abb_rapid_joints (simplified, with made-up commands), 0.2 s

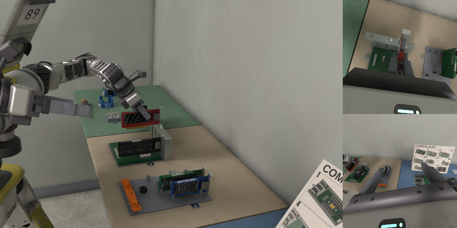R joints 8 75 52 140 -80 71 10, 337 -254 418, 83 48 -29, 54 -81 22, 110. L joints 78 74 -71 135 -124 92 80, 420 313 174, 55 23 -80, 39 -92 -1, 12. Torso joints 414. Base. Camera 543 -867 665, -2 93 -38, 100 4 5
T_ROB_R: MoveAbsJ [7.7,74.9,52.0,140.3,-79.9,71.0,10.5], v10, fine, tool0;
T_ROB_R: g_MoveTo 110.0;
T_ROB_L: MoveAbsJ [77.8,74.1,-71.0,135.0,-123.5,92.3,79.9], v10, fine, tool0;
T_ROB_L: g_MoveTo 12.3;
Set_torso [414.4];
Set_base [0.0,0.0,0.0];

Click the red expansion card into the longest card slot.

T_ROB_R: MoveAbsJ [7.7,74.9,52.0,140.3,-80.0,71.0,10.5], v10, fine, tool0;
T_ROB_L: MoveAbsJ [75.1,78.7,-71.7,136.3,-125.1,87.8,79.1], v150, fine, tool0;
T_ROB_L: g_MoveTo 0.3;
